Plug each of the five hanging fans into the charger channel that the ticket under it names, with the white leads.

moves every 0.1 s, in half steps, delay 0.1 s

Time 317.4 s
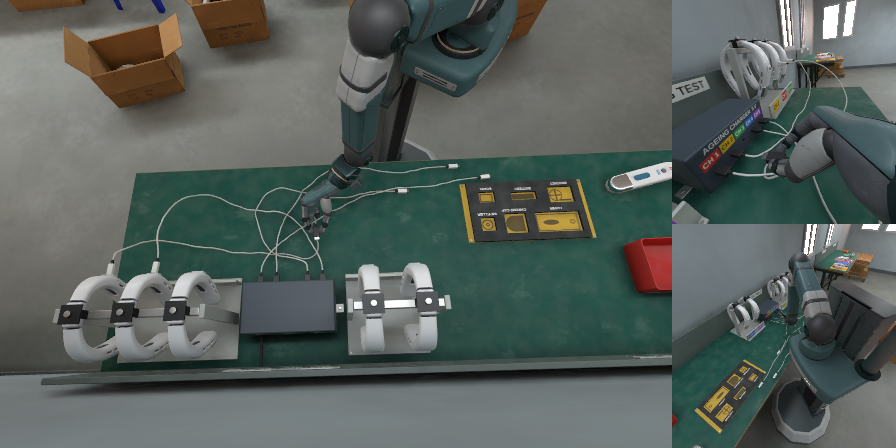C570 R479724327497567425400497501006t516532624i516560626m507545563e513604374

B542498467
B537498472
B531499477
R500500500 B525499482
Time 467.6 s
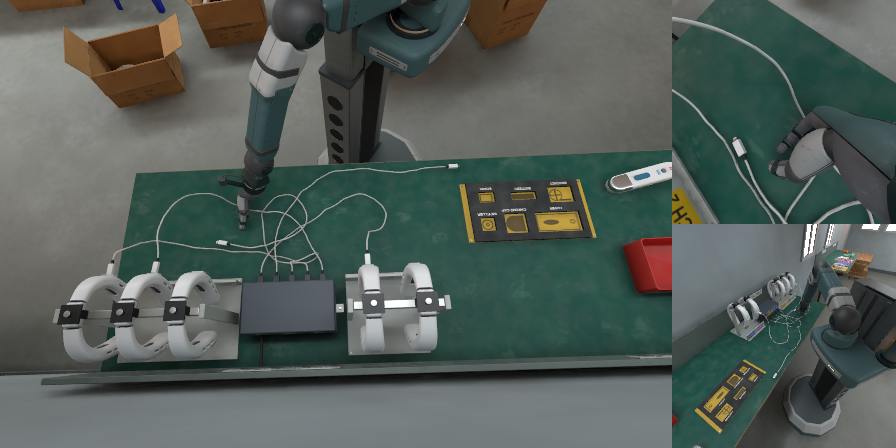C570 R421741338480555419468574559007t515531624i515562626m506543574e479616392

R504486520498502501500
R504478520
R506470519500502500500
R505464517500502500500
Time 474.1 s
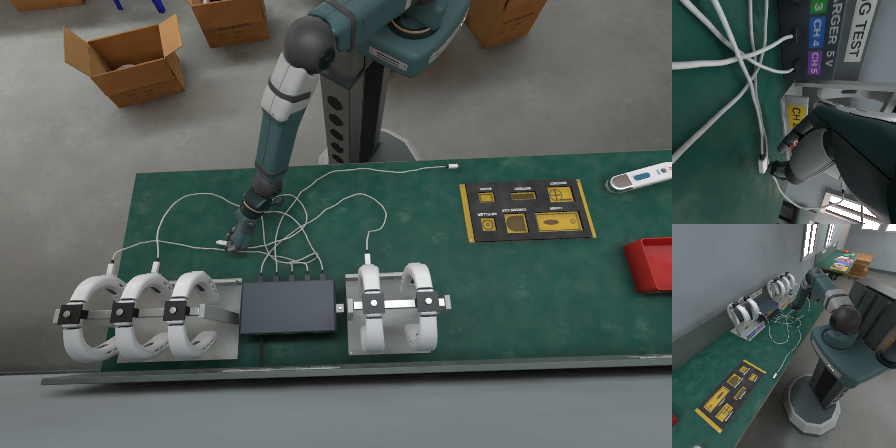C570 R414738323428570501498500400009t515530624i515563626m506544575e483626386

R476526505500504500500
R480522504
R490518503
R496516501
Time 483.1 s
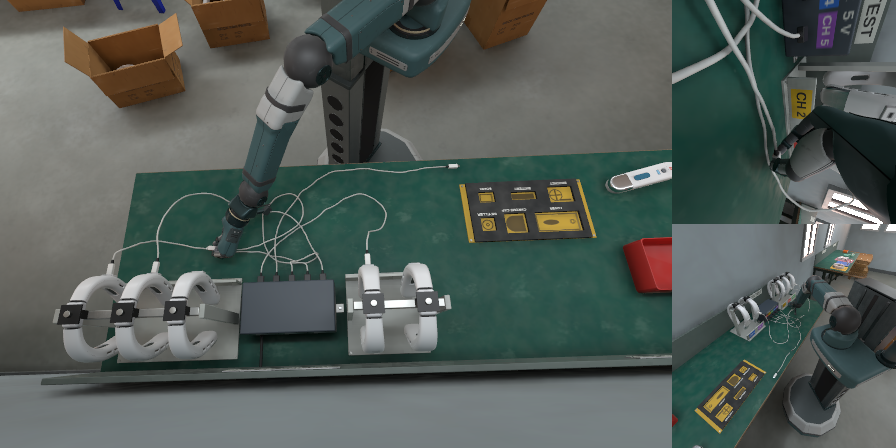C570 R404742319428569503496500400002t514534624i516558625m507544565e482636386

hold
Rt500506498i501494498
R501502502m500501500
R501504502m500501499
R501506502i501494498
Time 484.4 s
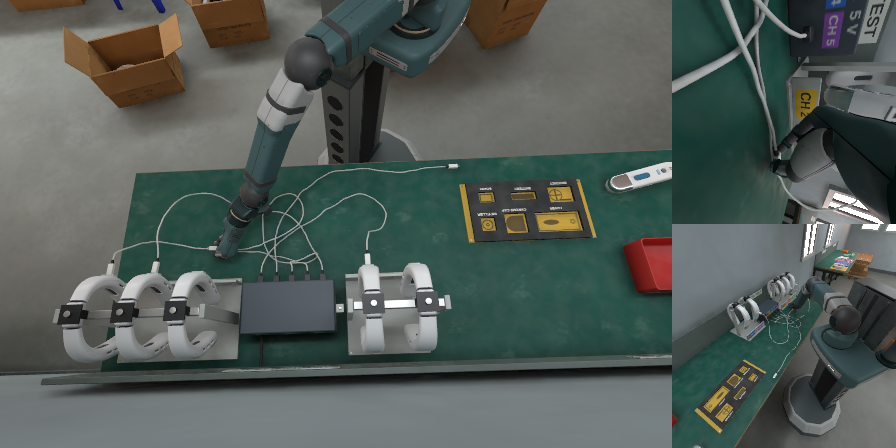C570 R404744320428569503496500400004t513533624i516559625m507545564e481638386

Rt503508498i501493498m500499503
Rt501507498i501492498m500500497
hold
Rm500500497
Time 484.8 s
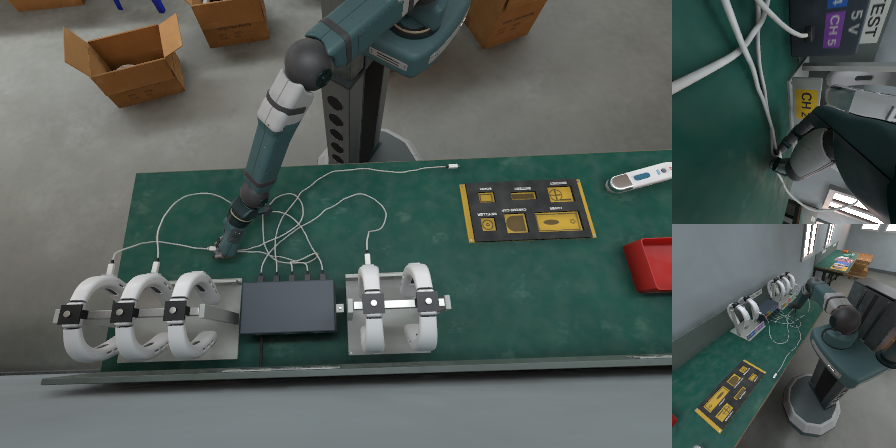C570 R404744320428569503496500400001t515535624i516559625m506544570e481638386

Rm500500497
Rm500500497
R500492500
R500482500m500501498
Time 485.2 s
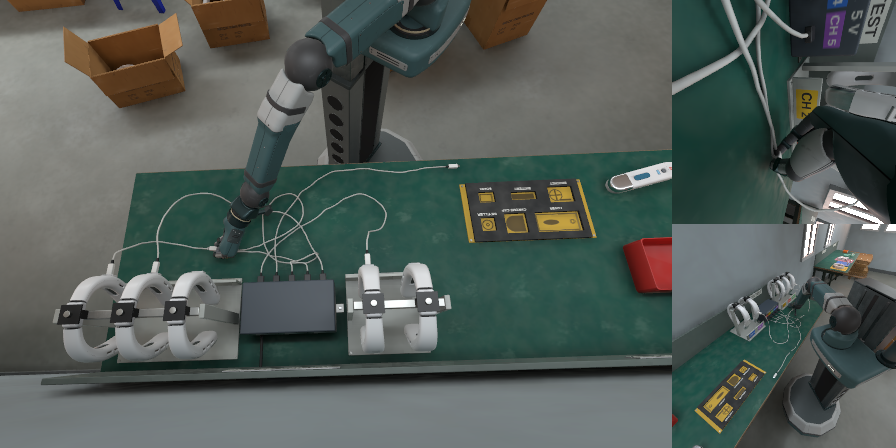C570 R404744320428569503496500400001t514535624i516558626m506544566e481637386

R498470501
R501462502
R506452505
R514444510
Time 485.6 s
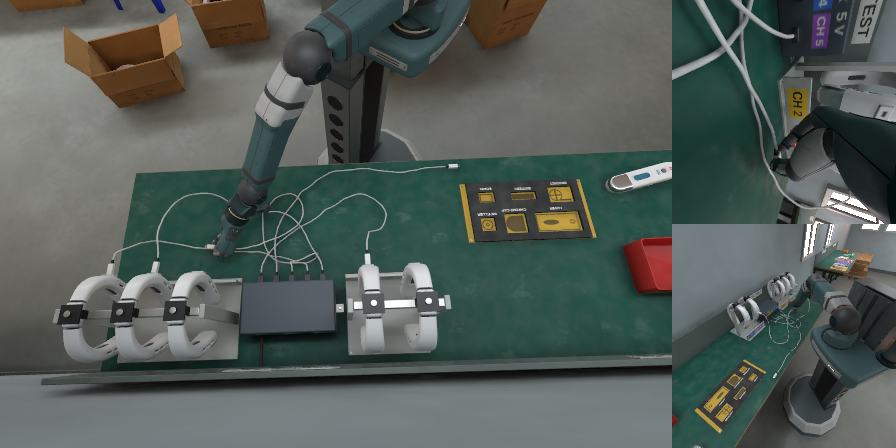C570 R404739320428569503496500400002t514535624i516558626m506545564e481632387

R531436524
R547434536
R555432543t500508498i501492497m500500499
R556432545500498500500t500509497i501490496
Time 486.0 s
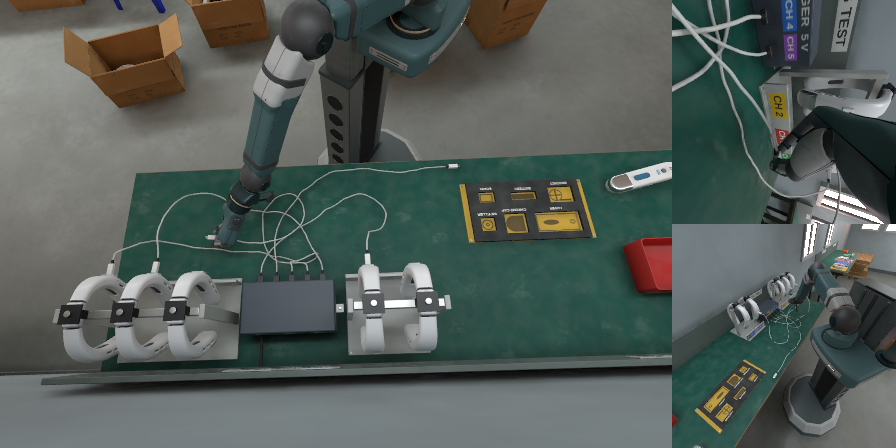C570 R412724325428569503496500400002t514535624i516558626m506545564e485610389

R554432546t501511497i502489496
R554432546t502513496i502488496m500500499
R556432545t502514495i502487495
R556434545502498499500
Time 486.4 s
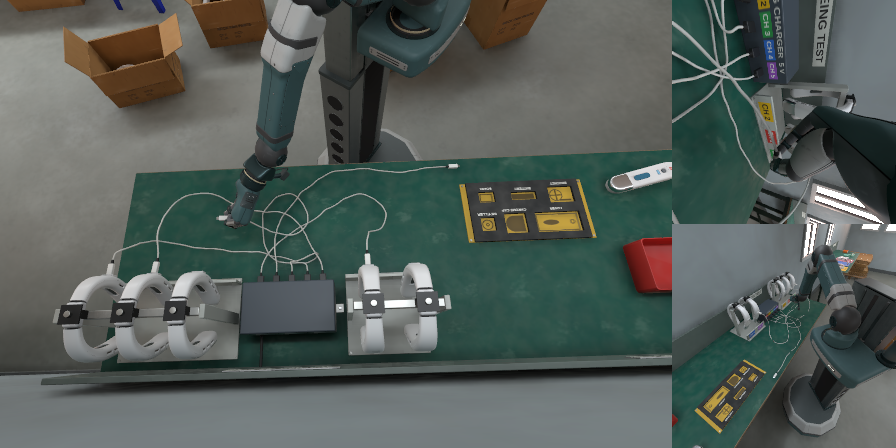C570 R424710334428569502497499400001t513535624i516558625m506545563e491592394

R556434545
R551440543
R529462527
hold
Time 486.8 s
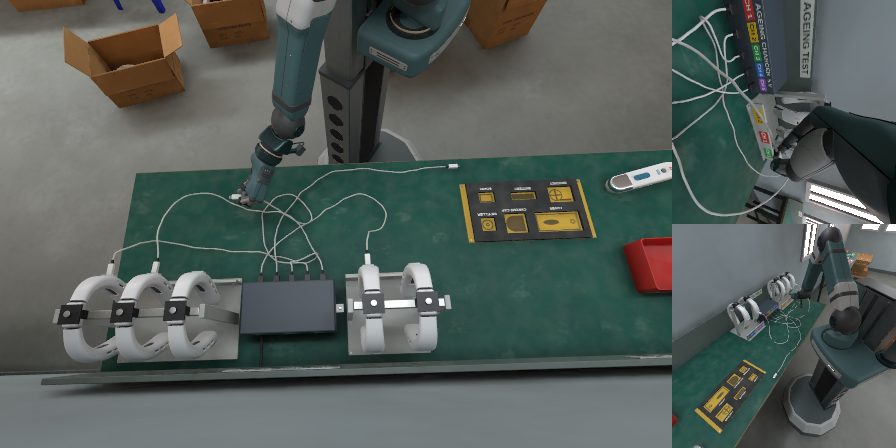C570 R434698342428569501498500400001t513535624i516557625m506545563e498580399

R498500501t502511497i502489496
Rt501507499i501493498
R501500502500500500500t501506499i501495498
Rm500500501
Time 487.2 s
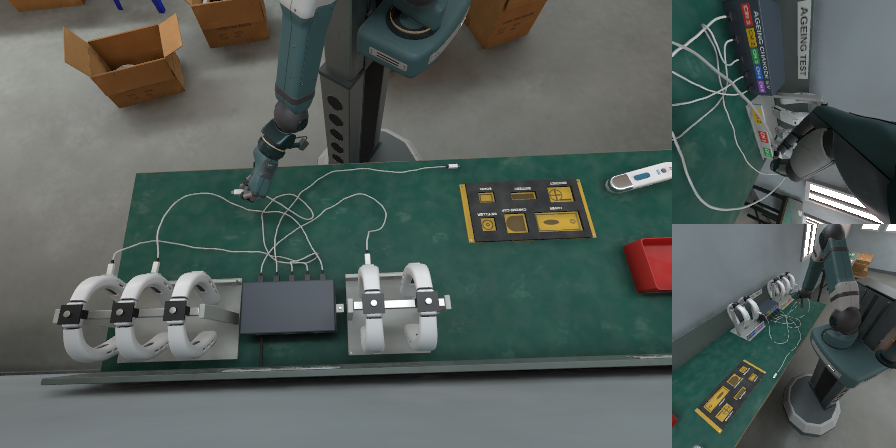C570 R435696344428570501498500400002t513534624i516558625m506545563e499578401

hold
hold
R500498500
B495500504
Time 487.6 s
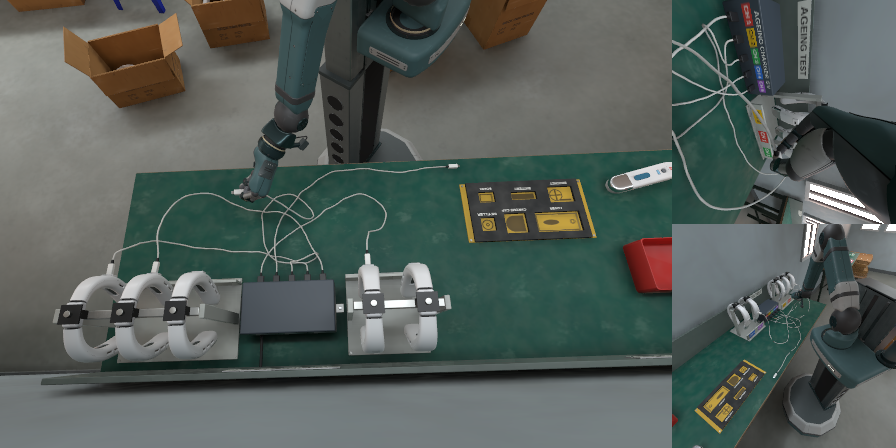C570 R435696344428570501498500400002t513534624i516558625m507545564e499578401

B488500512
B479500520
R499500503 B471499527
B463499534
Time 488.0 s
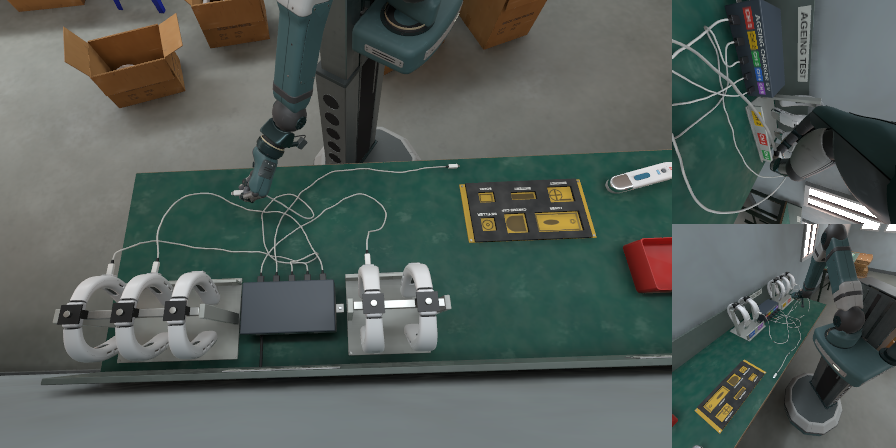C570 R435696343428570497504500400002t513534624i516558625m507545564e495578403

R500500500 B457498541
B450498546
B444497552
R500500500 B439497557
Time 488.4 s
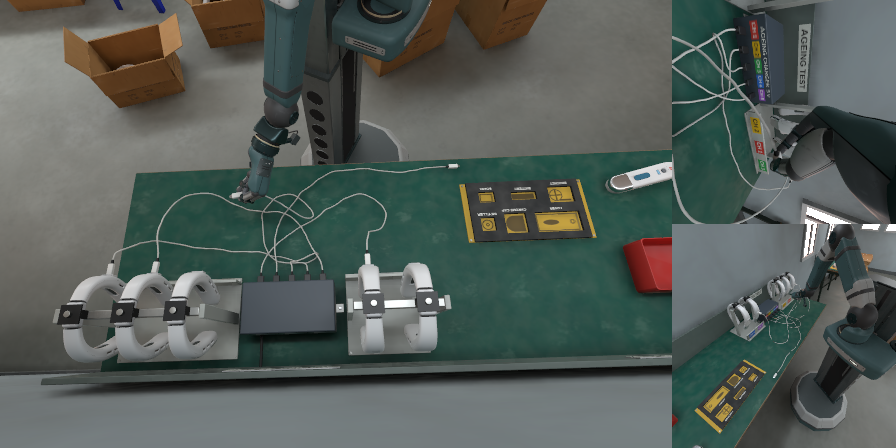C570 R433696342429570487517500402002t513534624i516558625m507545564e485578410

B435496562
B432496564
B429496567
B428495568
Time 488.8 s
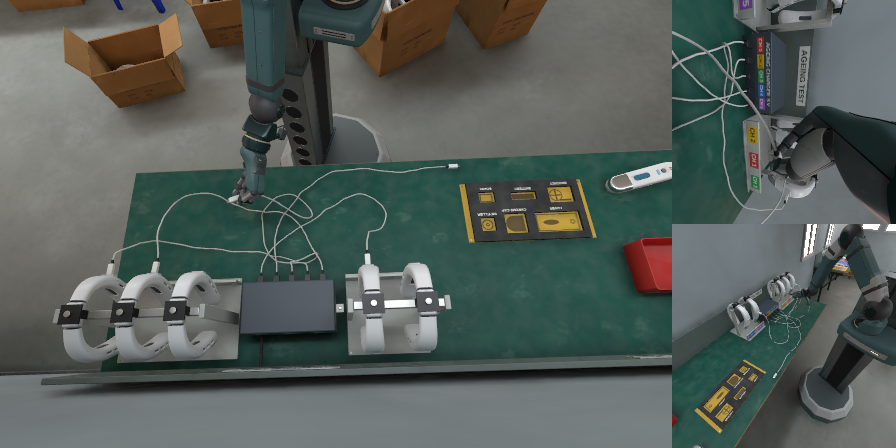C570 R432696340432570476534500406002t513534624i516558625m507545564e474578414

B428495569
B428495568
B429495566
B431496564
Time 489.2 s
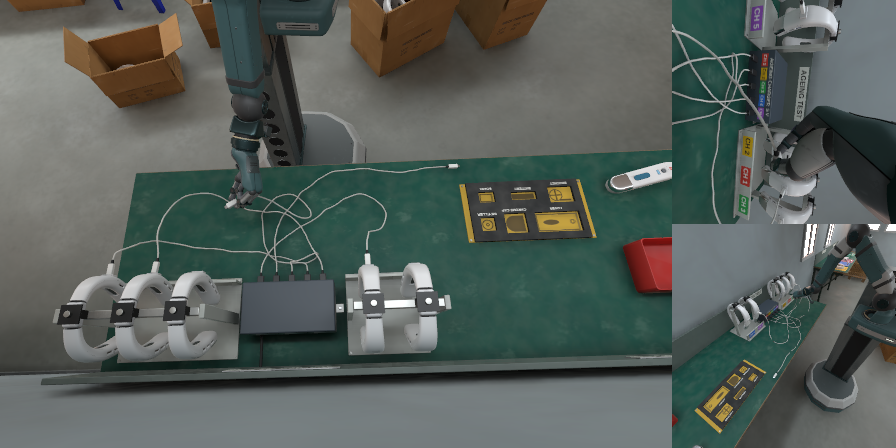C570 R431696336440570461554500416002t513534624i516558625m507545564e452578419

B435496560
B439496558
B445497553
B450497545
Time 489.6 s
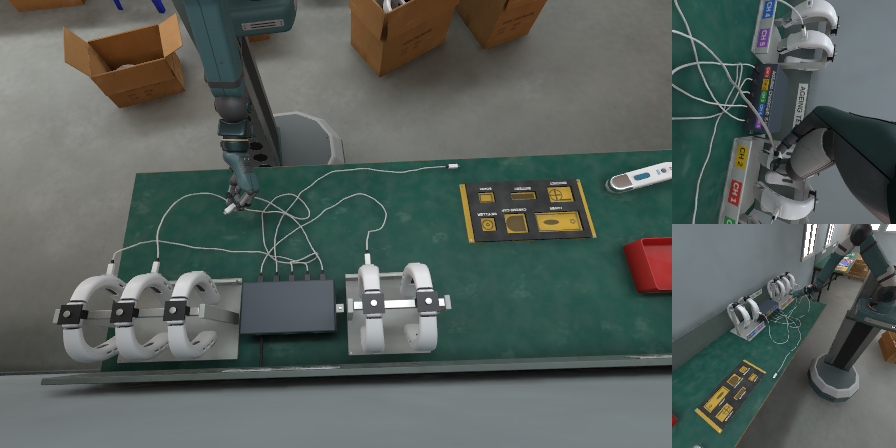C570 R430696334447570452567500426002t513534624i516558625m507545564e440578419

B457498540
R502500499 B464498533
B472499525
B480499518
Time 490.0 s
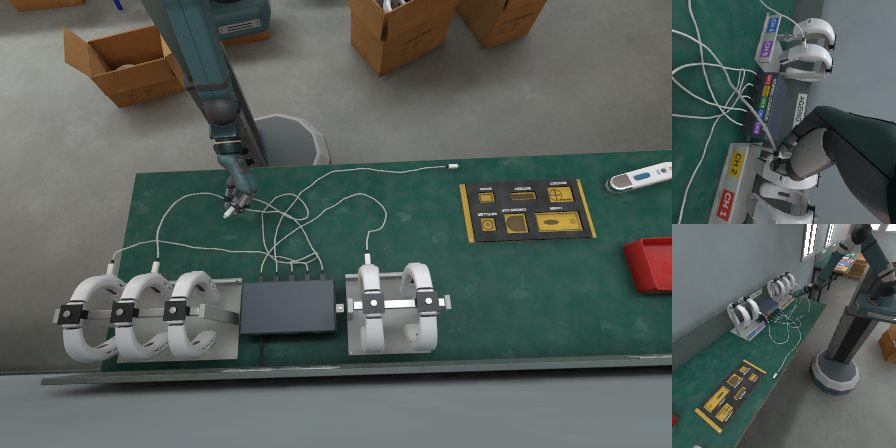C570 R429696332453570446575500434002t513534624i516558625m507545564e428578418

R500500500 B488499510
hold
hold
hold
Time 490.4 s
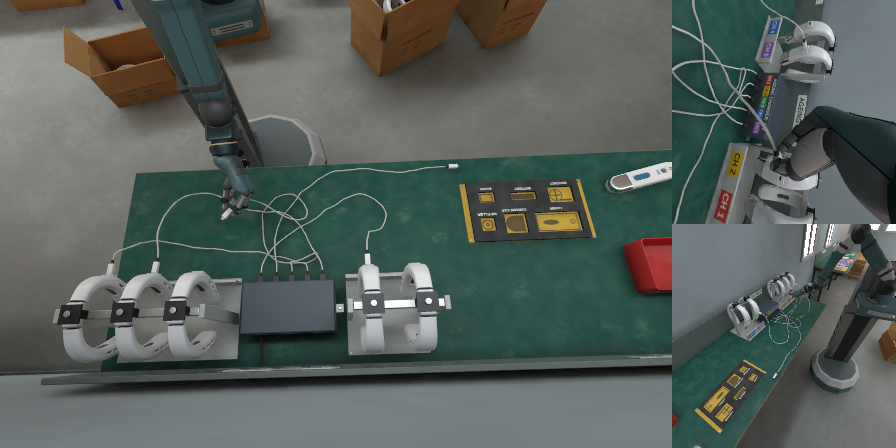C570 R428696331454570445576500435002t513534624i516558625m507545564e424578417

hold
hold
hold
hold
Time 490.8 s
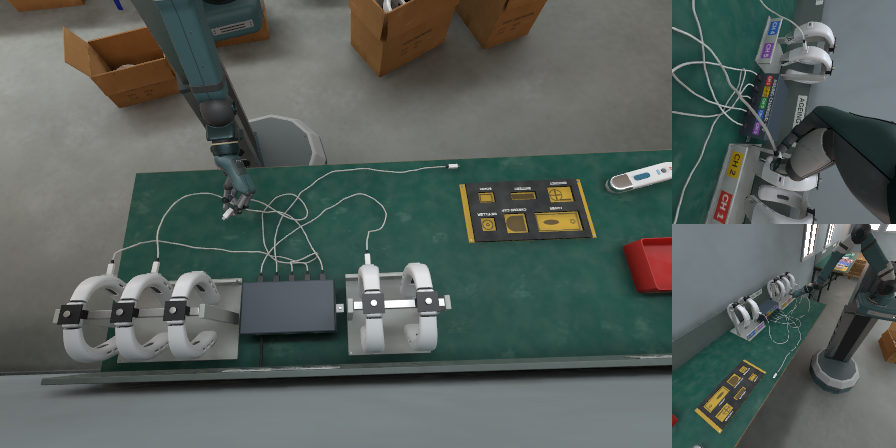C570 R429696332454570445576500436002t513534624i516558625m507545564e425578417

hold
hold
B500500500
R504500501 B498500500
R507500502 B496500500
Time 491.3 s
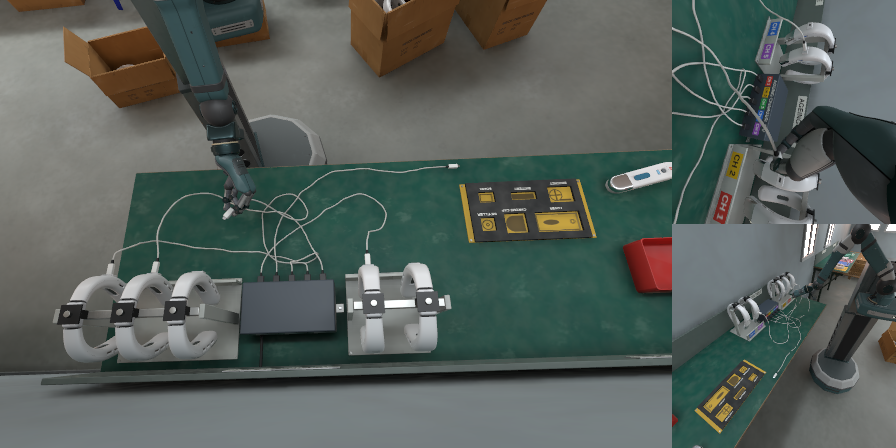C570 R429696332454570445577500436002t513534624i516558625m507545564e425578417

R505500503 B495500499
R501500502500500500500
hold
hold
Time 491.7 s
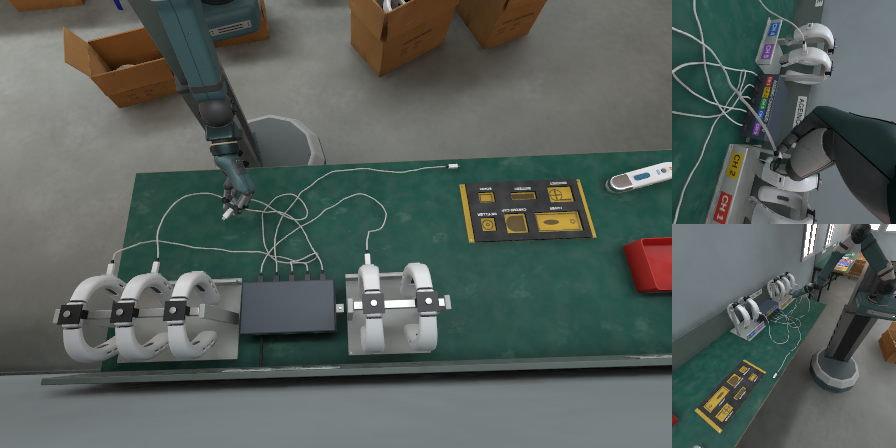C570 R428696331454570445577500436002t513534624i516558625m507545564e424578417

R504498501
R502498499
hold
hold
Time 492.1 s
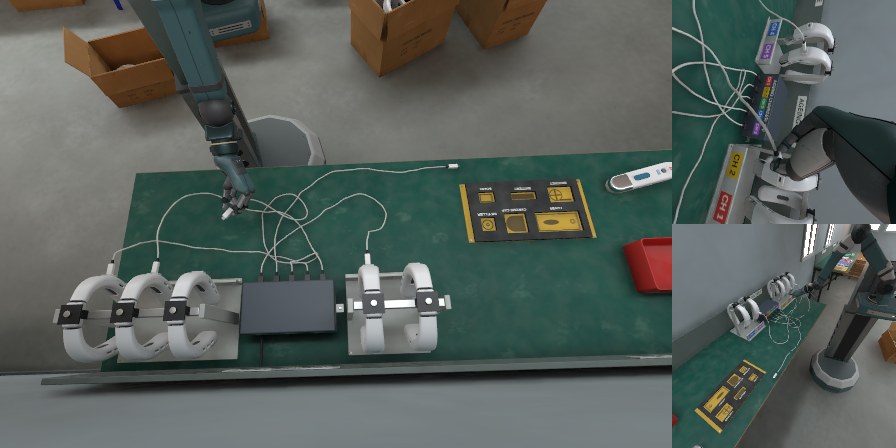C570 R428696331454570445577500436002t513534624i516558625m507545564e424578417

hold
R505500503500498500500
R534500515499494498500
R565500528499488498500
R580500536499484498500
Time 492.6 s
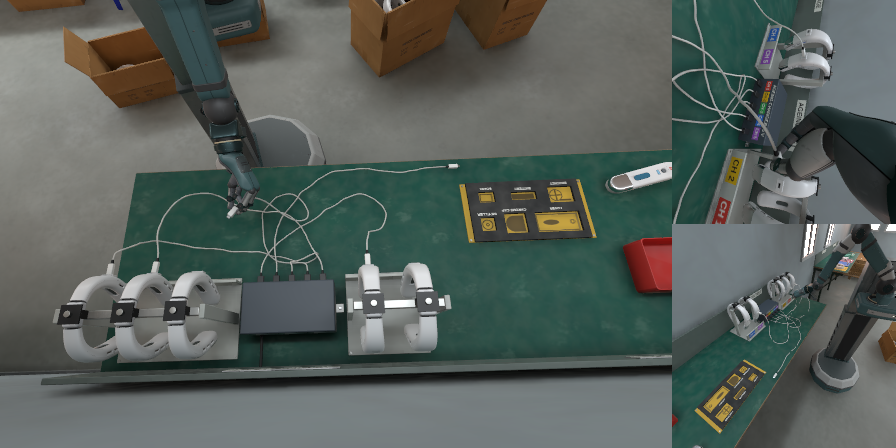C570 R435696334457570443580499439002t513534624i516558625m507545564e427577418

R583500537499484498500
R582500535499484496500
R585500536499484496500
R585500536499482498500
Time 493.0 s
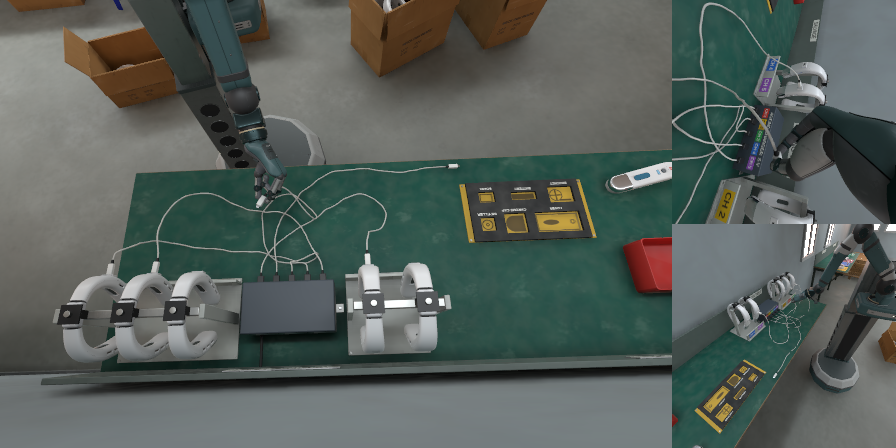C570 R453696342466570438586497449002t513534624i516558625m507545564e434576420

R585500536499482498500
R585500536501484496500i501495499
R585500536501484496500
R585500536499482498500m500500501
